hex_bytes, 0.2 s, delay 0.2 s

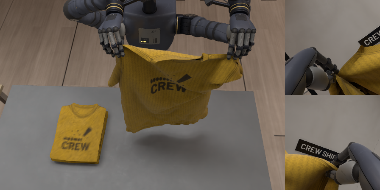R -99 647 515, 15 68 -72, -22 -69 -69, 0, tips 16 38 125, 23 49 125, 8 48 126, -12 47 122, -28 49 109. L 267 647 495, -9 71 -70, 9 71 70, 0, tips 12 -43 123, 24 -52 126, 4 -56 125, -12 -49 122, -28 -50 109. Base. Camera 2179, -3 88 48, 100 4 0

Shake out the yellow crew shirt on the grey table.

83B8E9792800800800FFF80080080080080080080080080080080080080080080080371178D800800800FFF800800800800800800800800800800800800800800800800800800
